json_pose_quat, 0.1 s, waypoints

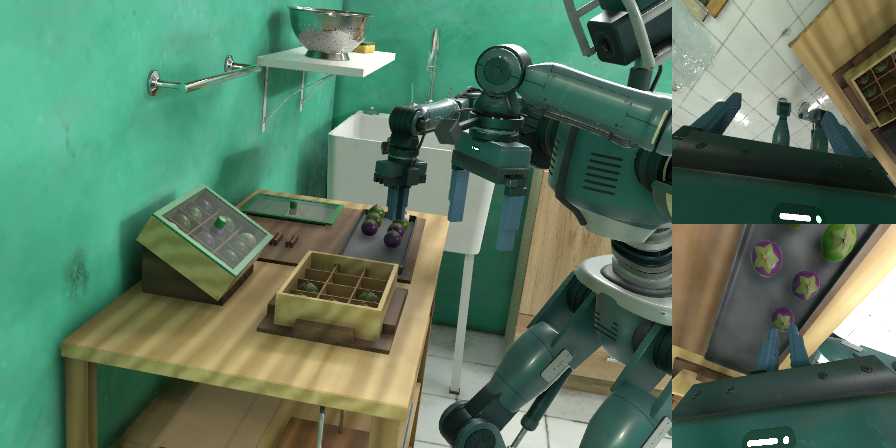R 268 -387 850, -1 0 -100, -98 -19 1, 14. L 476 223 1030, 0 0 -100, 0 -100 0, 110. Base. Camera 1053 1034 1318, -39 -87 -30, -92 38 9
{"right": {"position": [0.268, -0.387, 0.850], "rotation": [0.001, 0.771, -0.637, -0.003], "gripper": 0.014}, "left": {"position": [0.476, 0.223, 1.030], "rotation": [0.000, 1.000, 0.000, 0.000], "gripper": 0.110}, "base": [0.000, 0.000, 0.000]}

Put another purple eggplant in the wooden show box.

{"right": {"position": [0.268, -0.387, 0.842], "rotation": [0.003, 0.772, -0.636, -0.003]}, "left": {"position": [0.477, 0.224, 1.030]}}
